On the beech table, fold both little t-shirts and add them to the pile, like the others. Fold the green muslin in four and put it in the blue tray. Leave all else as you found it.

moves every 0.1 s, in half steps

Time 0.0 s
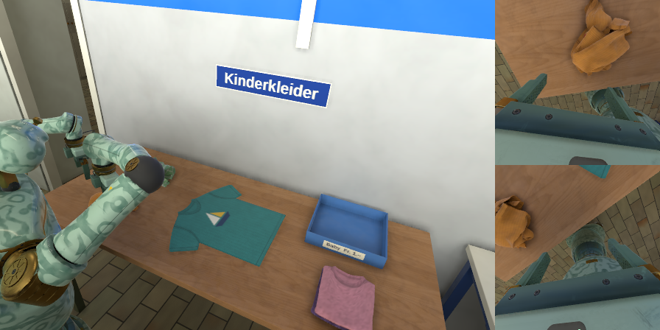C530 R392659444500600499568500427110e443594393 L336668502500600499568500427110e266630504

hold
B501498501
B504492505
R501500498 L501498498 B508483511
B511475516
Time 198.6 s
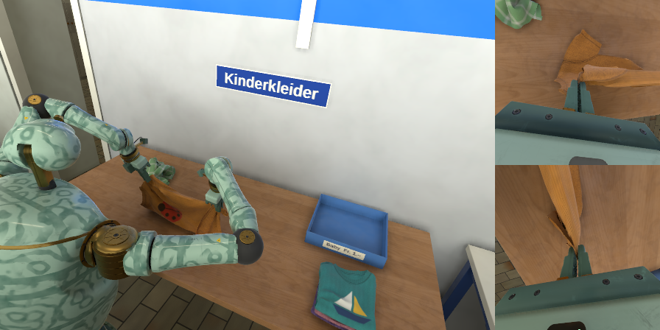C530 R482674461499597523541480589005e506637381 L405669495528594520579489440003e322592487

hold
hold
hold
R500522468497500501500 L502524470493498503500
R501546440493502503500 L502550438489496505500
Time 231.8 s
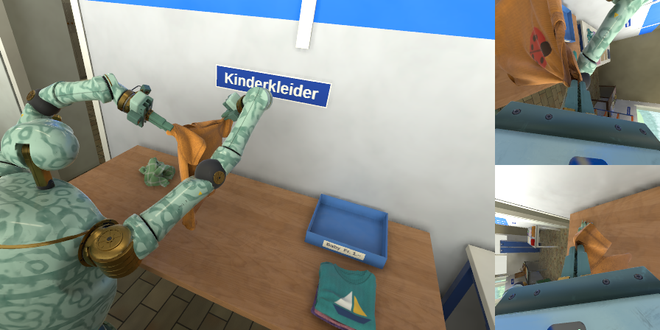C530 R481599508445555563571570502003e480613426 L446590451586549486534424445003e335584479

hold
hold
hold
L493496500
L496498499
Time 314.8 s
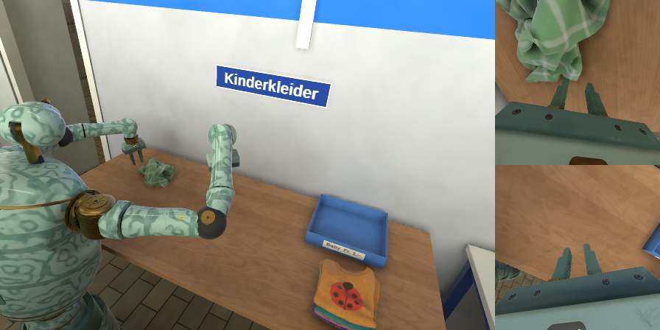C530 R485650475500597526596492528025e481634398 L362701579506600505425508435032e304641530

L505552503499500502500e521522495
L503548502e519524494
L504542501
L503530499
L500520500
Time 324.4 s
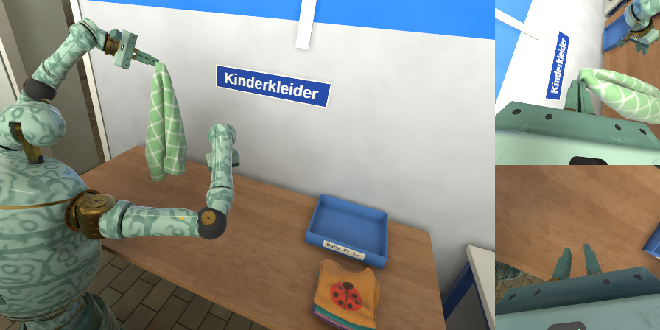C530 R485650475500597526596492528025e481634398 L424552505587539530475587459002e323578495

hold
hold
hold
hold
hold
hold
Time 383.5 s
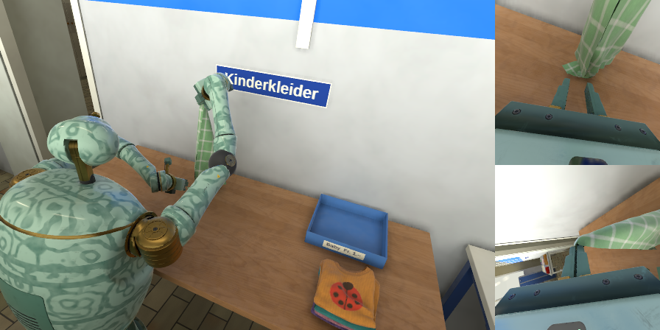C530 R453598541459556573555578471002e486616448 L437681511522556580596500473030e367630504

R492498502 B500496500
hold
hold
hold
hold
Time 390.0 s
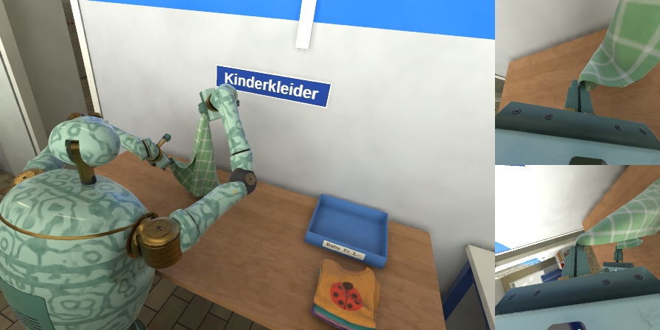C530 R457600522452551572534586462002e503626440 L419662526518567572567545441002e341615505

R512502462496502509500 L462450491502512518500
R513500460496502509500 L464448489502514518500
R511500459495502511500 L465448491500514517500
R511500459493502510500 L465450491500512517500
R511500459494502508500 L468450490500512517500
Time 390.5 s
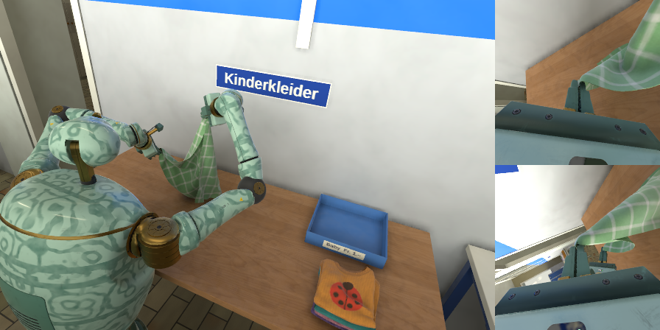C530 R461601512449549571525587457002e510629433 L410649523517569570550555434002e331607501

R511500459496502509500 L471450489501514516500
R510500461495502511500 L472454488501514516500
R511500464495502511500 L475454487501512516500
R511500464494502508500 L477456487501512516500
R511500464494502508500 L480458486500514514500
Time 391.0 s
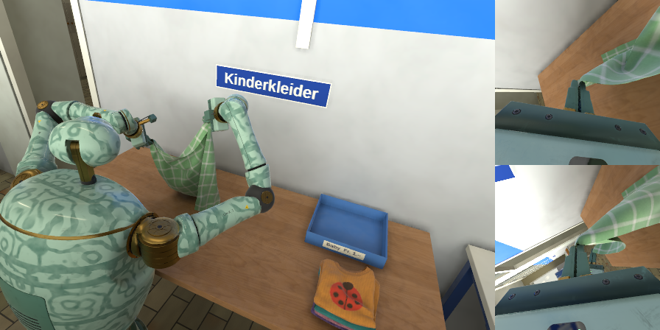C530 R464601503447548570517587454002e517631425 L403638520516571569534561429002e324601497

R509500465496502509500 L483462486501514513500
R507500469496502509500 L486462485501512513500
R508498467494500508500 L487462486501512513500
R510498468494500508500 L487462486502512511500
R510498468496502509500e512510479 L487464486502512511500
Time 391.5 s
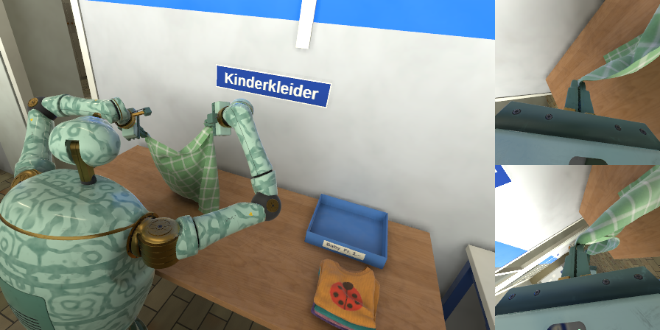C530 R467601493444546569508586449002e521632418 L399626516516572567516565426002e320597493

R508500467496502509500 L487464486501514513500
R507500469495502507500 L487466486501514513500
R507498469494502508500 L487466486502512511500
R509498470494502508500 L487466486502512511500
R510500468496502509500 L489466485500512510500
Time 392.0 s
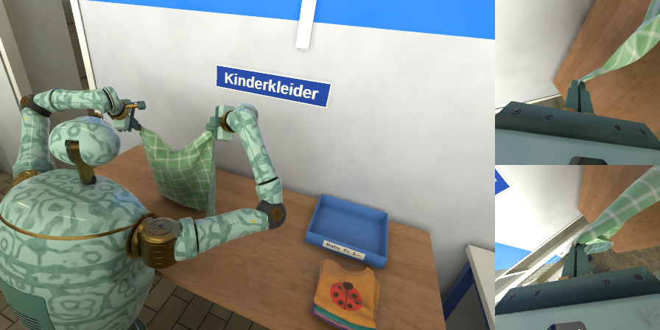C530 R470601485442545568500584445002e525634411 L396617513517573566500567426002e318593490

R510500468496502509500 L490468486500512510500
R507500469494500508500 L490468486500512510500
R507498469494500508500 L490468486500512510500
R509498470494502508500 L489468488502512511500
R509498470494502508500 L490470486502512511500
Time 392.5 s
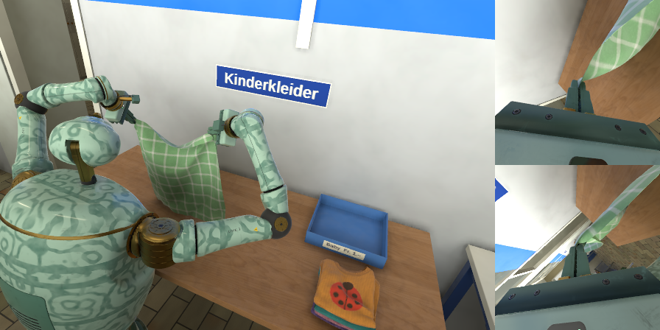C530 R472601477439543567493581442002e527635403 L393609509517575564485566427002e317590487

R507498469494502508500 L491470484500514510500
R509500470496502509500 L490472486500514510500
R509500470496500509500 L492472487500512510500
R509498470494500508500 L495472487500510507500
R507498473494502508500 L494474488500510507500
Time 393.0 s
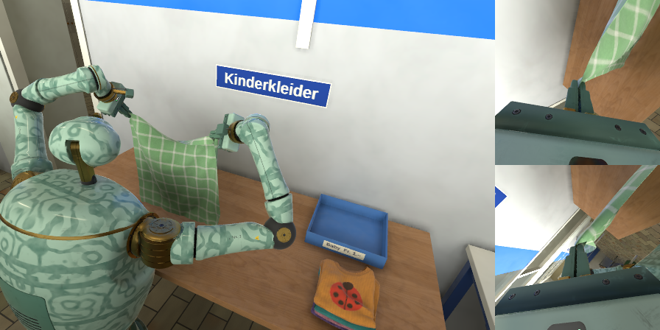C530 R475600469437541566485577438002e529636394 L392602506518576562471564429002e316587484

R503498482 L494484491501508506500
hold
hold
hold
hold
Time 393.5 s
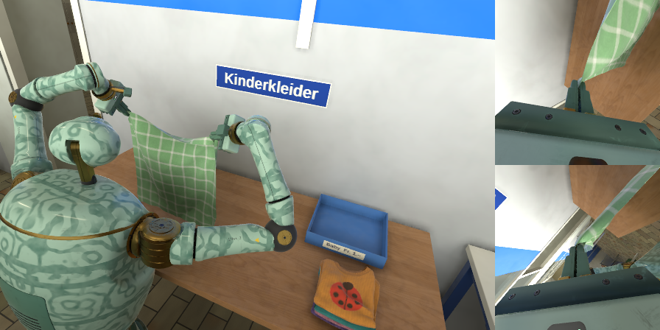C530 R475600467437540566484576438002e530636392 L391600505518576562468564430002e316586484

hold
L498500499
R499500497
hold
hold
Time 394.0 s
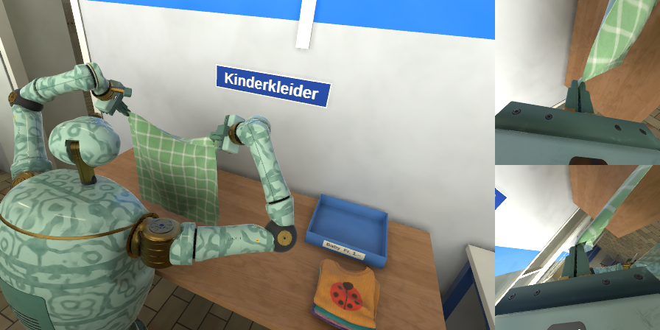C530 R475600467437540566484577438002e530636392 L391600505518576562468564430002e316586484

hold
hold
hold
hold
hold
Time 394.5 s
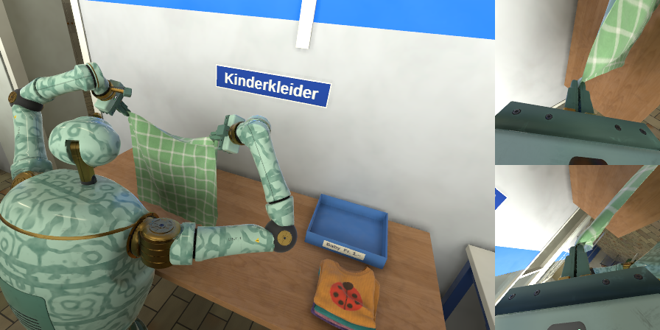C530 R475600467437540566484577438002e530636392 L391600505518576562468564430002e316586484

hold
hold
hold
hold
hold
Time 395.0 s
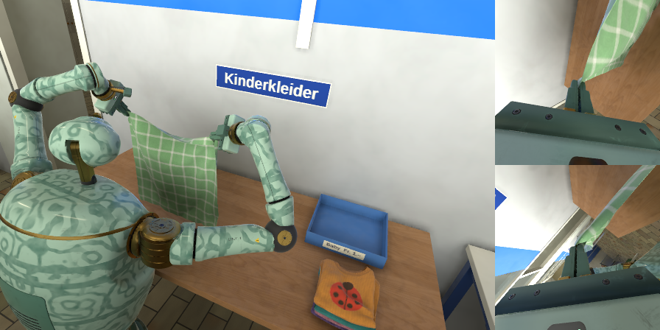C530 R475600467437540566484577438002e530636392 L391600505518576562468564430002e316586484

hold
hold
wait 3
R497500491 L492500490502500497500
R496502481503500499500 L486502481505500496500
R496502478504500498500 L483502479507500497500
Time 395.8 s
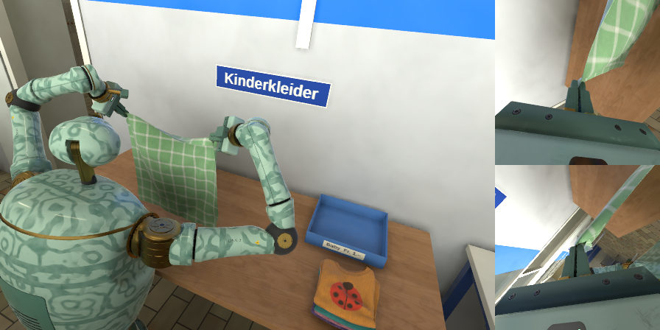C530 R475601464437540567484577439002e530636390 L389601503520574564470567432002e314587483

R498504482 L487504484
R501508488e500510493 L491506489503500499500
R501510491501500498500e501510488 L493510493503500499500
R500510493e501508488 L493510495503500499500
R500508493 L495510497
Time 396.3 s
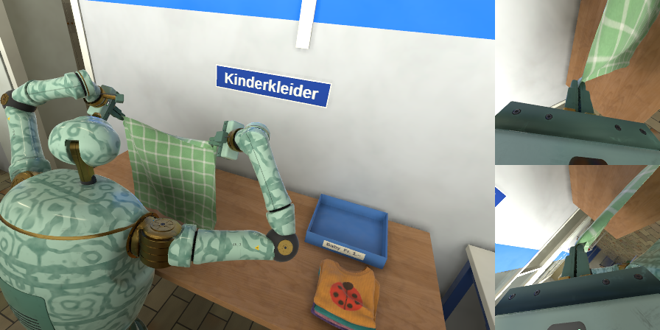C530 R475603462437540567485578440002e530638386 L387603501520572566470569434002e311587482

R501510496 L497510498501500498500
R503512499 L497512501
R504514505 L499512504
R506516509 L503514509499500502500
R509518518497500501500 L508518520498500503500
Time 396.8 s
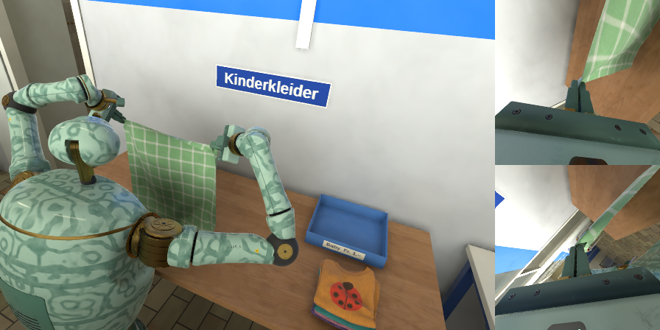C530 R476606463437540567485578440002e530640384 L387606502520572566471569434002e310589483

R513520526 L512522528498500503500
R516526533496500499500 L515524535496500502500
R517528536496500499500 L517526536496500502500
R518528537 L517526536495500504500
R518530537497500498500 L517528536495498504500
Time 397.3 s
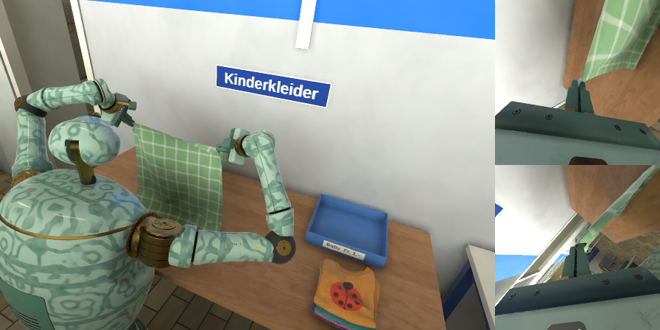C530 R481615473437542565485576437002e530644389 L392614512517576563468564430002e314594489

R518530534 L517530536
R516530533497500498500 L515532535498500503500
R515534535497500498500 L515532535496500502500
R517536536498500496500 L517534536496500502500
R517538536498500496500 L517538536496500502500
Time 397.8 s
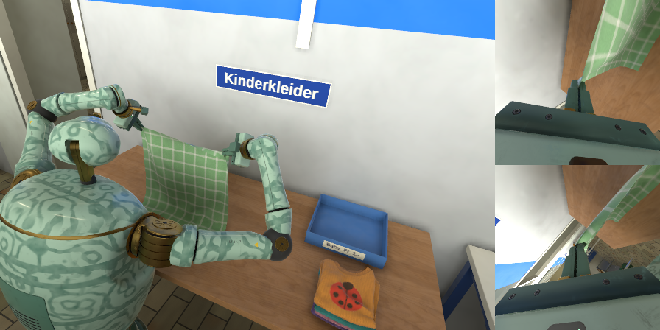C530 R485624482438546564488575435002e529648394 L396623522515579560467561428002e319600495

R518538537497500498500 L517540536498498503500e520532524
R518540537497500498500 L517540536497498505500
R520544538496500495500 L517542539495500504500
R519546540496500495500e488522528 L519544540496500502500
R517546539496500495500 L519546540498500503500
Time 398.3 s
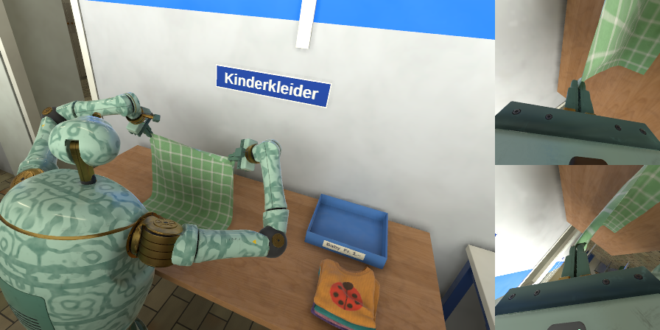C530 R490636493439550561491573432002e526652401 L401635533511582557466557425002e324608501

R519548540496500495500 L518548541498500503500
R520550541496500495500 L519550543496498502500
R519552543496500495500 L519552543496498502500
R521554544496500495500 L521554544496500502500
R523556545496500495500 L521556544496500502500
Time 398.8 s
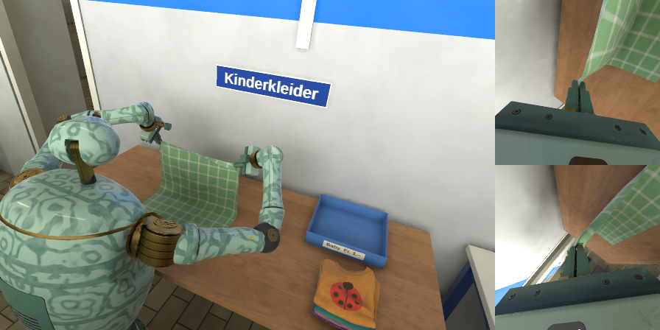C530 R495651505440555559495570429002e522657409 L406650545508584553465552422002e331618505

R523558545497500493500 L521558544498500503500
R521558546497500493500 L521560546497498505500
R523560548497500493500 L522560549495498504500
R525562549496498492500 L524562550496500502500
R521560546496498492500 L521560546498500503500
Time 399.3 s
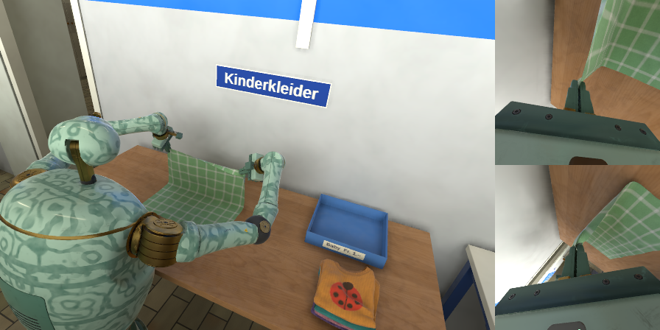C530 R501668518442560555501568427002e516659420 L412667558504587549464547420002e341628508

R514538529 L512538528
L504510508
hold
hold
hold
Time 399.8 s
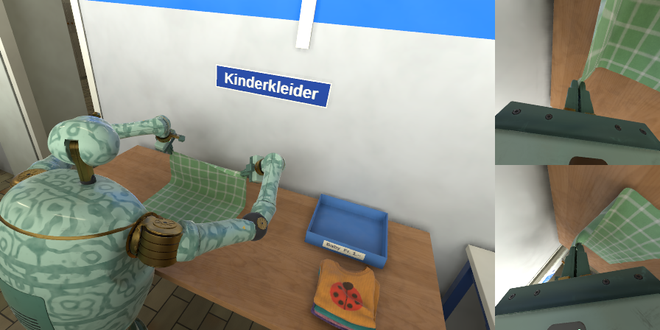C530 R502671521443561555501568426002e514659423 L413670560503587550463547420002e344631508

hold
hold
R500496500 L500498500
L500498500
hold
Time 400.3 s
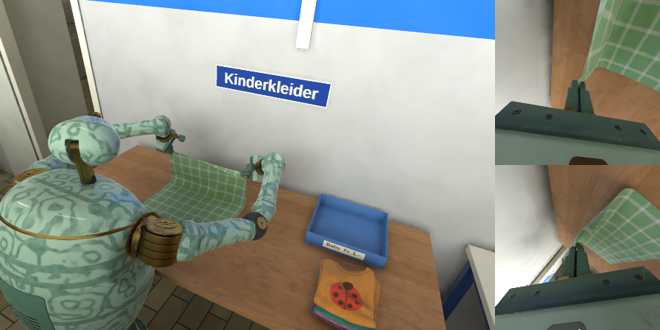C530 R503671521443561555501568426002e514659424 L413670561503587549464547420002e345631508

hold
hold
hold
hold
hold
hold
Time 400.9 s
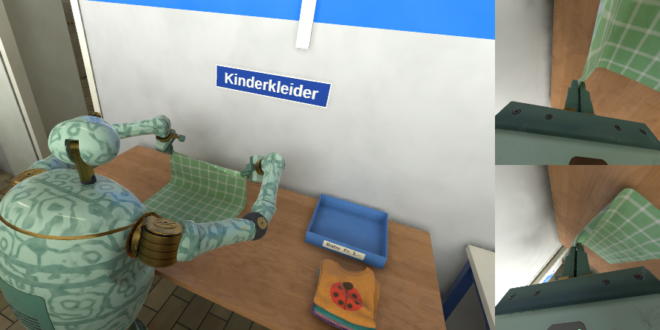C530 R502671521443561555501568426002e514659424 L413670561503587550464547420002e345631508

R496496488501498496500 L495496487497500501500
R492492477501494491500 L490494476496500502500
R489492470501492488500 L486494471498498503500
R488494472501492488500 L486496471498498503500
R489498470501492488500 L486498471498498503500
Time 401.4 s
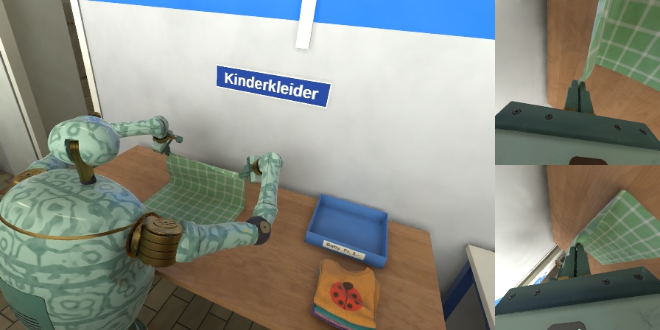C530 R500670515446565553511568428002e516659419 L411670554501588548463545419002e342630508

R489498470501490488500 L487498469497500505500
R489496470501490488500 L486498468497500505500
R486498471500490490500 L486498468497498505500
R487504469500488490500 L486502468
R486508468501488488500e507510483 L486506468498498503500
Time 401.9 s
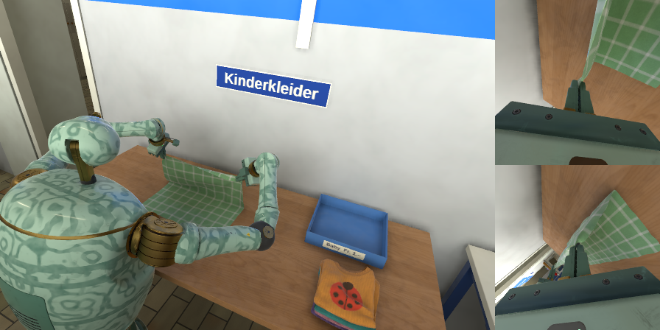C530 R497670507448570549525567430002e519660414 L407670546498589546463542417002e338627507

R486514468501488488500e505514482 L484514467497498505500
R487520466499486487500 L485520465
R485524465499486487500 L485526465498498503500
R483528464502486487500 L483532464498498503500
R485534465501486488500 L483534464497498505500
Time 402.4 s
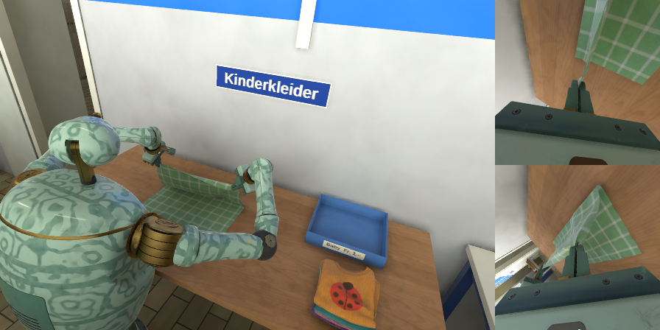C530 R493677498451576544541564435002e521663408 L403677537494589545463540416002e335628507

R485536465499486487500 L483536464497498505500
R485536465499486487500 L485538465498498503500
R484536467501484488500 L485538465498498503500
R484536467500484490500 L485536465498498503500
R486534468500486490500 L486534468498498503500
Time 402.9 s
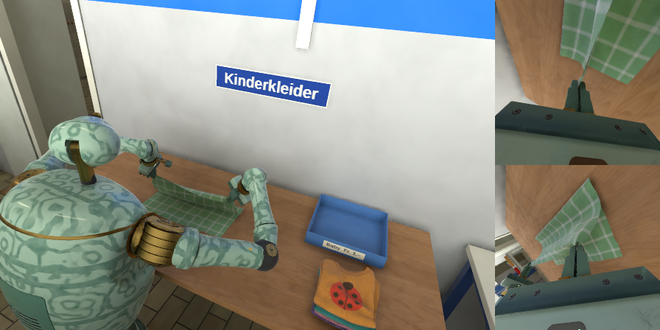C530 R489687489454581537556559442002e522667401 L399687528490590543463537415002e333631507

R487532469500486490500 L487532469498498503500
R487532469500486490500 L487532469498498503500
R487532469500486490500 L487530469498498503500
R488530472500486490500 L486530471498498503500
R488530472498486492500e496516485 L486532471
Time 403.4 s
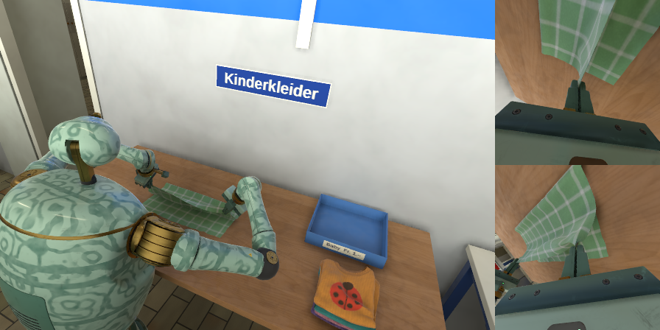C530 R486696481457585532568553450002e522670395 L396696520487590541464535414002e333633508

R488532472498486492500 L486534471498498503500
R488534472500484493500 L488534472
R488532472500484493500 L489532473498498503500
R487532474500486493500 L488532472
R490530476500488493500 L488530475497500501500
